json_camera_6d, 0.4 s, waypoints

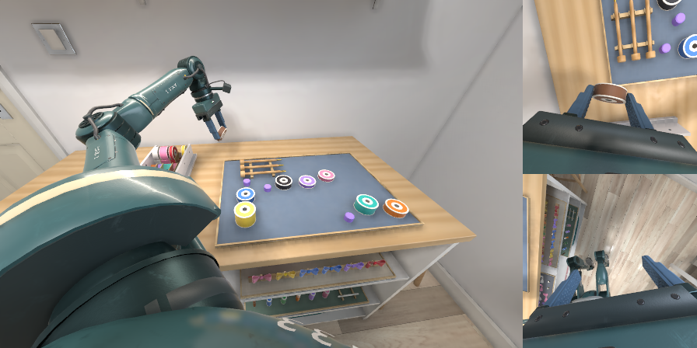R 458 110 -16, 0 80 60, 66 45 -60, 110. L -155 -159 651, 27 75 60, -23 66 -71, 57. Base. Head 49 37. Camera 1185, 0 -80 -60
{"right": {"position": [0.458, 0.110, -0.016], "rotation": [0.753, -0.396, 0.525, 0.658, 0.454, -0.601], "gripper": 0.110}, "left": {"position": [-0.155, -0.159, 0.651], "rotation": [0.934, -0.052, -0.353, -0.233, 0.660, -0.714], "gripper": 0.057}, "base": [0.000, 0.000, 0.000], "head": [0.852, 0.646]}

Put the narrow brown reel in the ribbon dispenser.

{"right": {"position": [0.458, 0.110, -0.015], "rotation": [0.753, -0.396, 0.525, 0.658, 0.453, -0.602], "gripper": 0.110}, "left": {"position": [-0.314, -0.153, 0.657], "rotation": [0.792, -0.465, -0.396, 0.055, 0.700, -0.712], "gripper": 0.047}, "base": [0.000, 0.000, 0.000], "head": [0.851, 0.646]}
